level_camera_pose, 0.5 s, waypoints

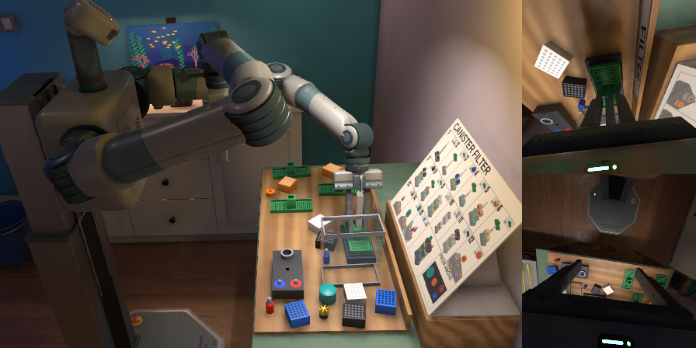R -127 596 1132, 0 100 0, 2 0 100, 128. L 222 852 1076, -1 91 -41, 100 0 -2, 28. Base. Camera 1720, -3 52 85, 100 5 0
R468649533500600500502500600128 L556713519499591459600500498028 B500500500

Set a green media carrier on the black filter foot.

L556713519500591459600500499038
